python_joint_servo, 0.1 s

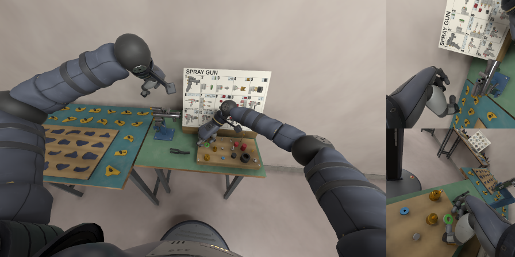R joints 69 18 -81 66 -73 76 100, 523 -10 841, 0 0 -100, -52 85 0, 18, tips 17 23 107, 17 70 108, 6 43 74, -10 40 66, -22 39 60. L joints 91 46 -70 117 52 -101 30, 549 226 1122, 17 49 -85, -94 33 0, 18, tips 17 -24 106, 17 -70 107, 6 -43 75, -10 -40 66, -22 -39 60. Torso joints 685. Base. Camera 129 10 1395, 67 8 -74, 12 -99 0
right.servo_j([1.207, 0.311, -1.414, 1.159, -1.267, 1.320, 1.743])
right.gripper.move(0.018)
right.move_thumb(0.017, 0.023, 0.107)
right.move_index(0.017, 0.070, 0.108)
right.move_middle(0.006, 0.043, 0.074)
right.move_ring(-0.010, 0.040, 0.066)
right.move_little(-0.022, 0.039, 0.060)
left.servo_j([1.590, 0.806, -1.222, 2.037, 0.910, -1.755, 0.516])
left.gripper.move(0.018)
left.move_thumb(0.017, -0.024, 0.106)
left.move_index(0.017, -0.070, 0.107)
left.move_middle(0.006, -0.043, 0.075)
left.move_ring(-0.010, -0.040, 0.066)
left.move_little(-0.022, -0.039, 0.060)
torso.move(0.685)
base.move(0.000, 0.000, 0.000)

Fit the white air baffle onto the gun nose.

right.servo_j([1.202, 0.310, -1.416, 1.154, -1.270, 1.316, 1.737])
right.gripper.move(0.014)
right.move_thumb(0.017, 0.026, 0.107)
right.move_index(0.017, 0.065, 0.108)
right.move_ring(-0.010, 0.040, 0.067)
right.move_little(-0.021, 0.039, 0.060)
left.gripper.move(0.017)
left.move_ring(-0.010, -0.040, 0.067)
left.move_little(-0.021, -0.039, 0.060)
